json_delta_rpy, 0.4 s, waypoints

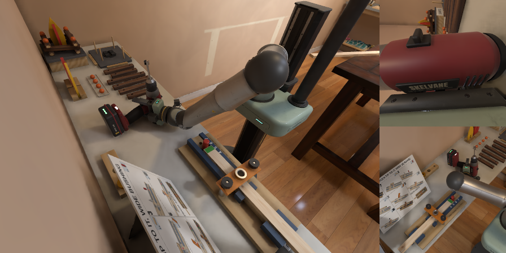R 537 -226 55, 50 -86 -9, -13 3 -99, 60. Base. Camera 767 381 588, -46 -52 -71, -80 60 8

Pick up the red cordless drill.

{"arm": {"position": {"x": -0.3, "y": 0.0, "z": 6.1}, "rotation": {"roll": -0.3, "pitch": -0.5, "yaw": 0.0}, "grip": 0.45}, "base": {"forward": 0.0, "left": 0.2, "turn_left": 0.0}}
